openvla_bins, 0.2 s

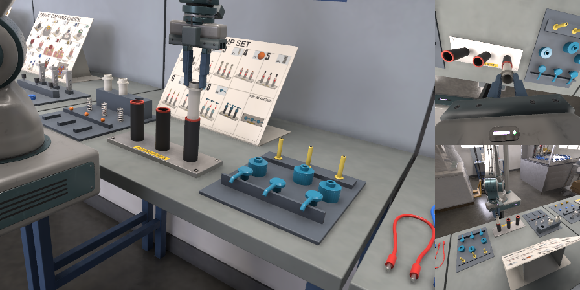R -48 -138 767, -8 93 36, 93 20 -30, 24. Base. Camera 339, 8 -93 -36

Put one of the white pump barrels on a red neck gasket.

126 154 138 128 128 128 45 128 128 128
